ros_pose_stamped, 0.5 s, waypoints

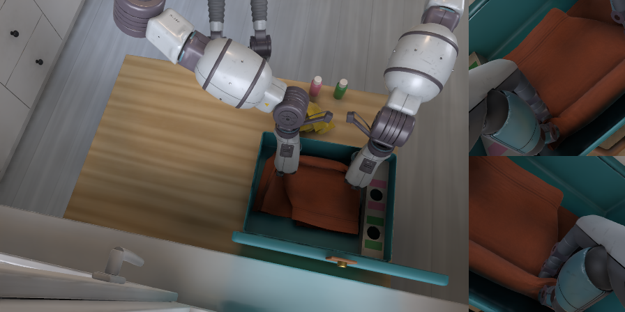R 802 160 809, -31 7 -95, 93 -20 -32, 3, tips 19 46 152, 30 69 154, 5 70 154. L 842 355 806, -30 12 -95, -88 36 32, 0, tips 28 -53 152, 26 -74 156, 6 -61 151. Camera 1217 38 1873, -37 -4 -93, 0 100 -4
right_pose: {position: {x: 0.8018, y: 0.1603, z: 0.8090}, orientation: {x: -0.767, y: -0.621, z: 0.100, w: 0.126}}
right_gripper: {position: 0.0027}
right_thumb: {thumb_x: 0.0186, thumb_y: 0.0465, thumb_z: 0.1523}
right_index: {index_x: 0.0296, index_y: 0.0687, index_z: 0.1539}
right_middle: {middle_x: 0.0054, middle_y: 0.0704, middle_z: 0.1539}
left_pose: {position: {x: 0.8423, y: 0.3552, z: 0.8058}, orientation: {x: 0.551, y: -0.818, z: -0.137, w: 0.091}}
left_gripper: {position: 0.0000}
left_thumb: {thumb_x: 0.0278, thumb_y: -0.0527, thumb_z: 0.1516}
left_index: {index_x: 0.0262, index_y: -0.0745, index_z: 0.1562}
left_middle: {middle_x: 0.0061, middle_y: -0.0611, middle_z: 0.1509}

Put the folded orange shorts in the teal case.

right_pose: {position: {x: 0.8149, y: 0.1567, z: 0.8060}, orientation: {x: -0.771, y: -0.624, z: 0.079, w: 0.099}}
right_gripper: {position: 0.0000}
right_thumb: {thumb_x: 0.0254, thumb_y: 0.0787, thumb_z: 0.1385}
right_index: {index_x: 0.0289, index_y: 0.0484, index_z: 0.1448}
right_middle: {middle_x: 0.0063, middle_y: 0.0588, middle_z: 0.1487}
left_pose: {position: {x: 0.8552, y: 0.3528, z: 0.8018}, orientation: {x: 0.554, y: -0.822, z: -0.112, w: 0.073}}
left_thumb: {thumb_x: 0.0258, thumb_y: -0.0818, thumb_z: 0.1376}
left_index: {index_x: 0.0287, index_y: -0.0451, index_z: 0.1443}
left_middle: {middle_x: 0.0066, middle_y: -0.0575, middle_z: 0.1488}
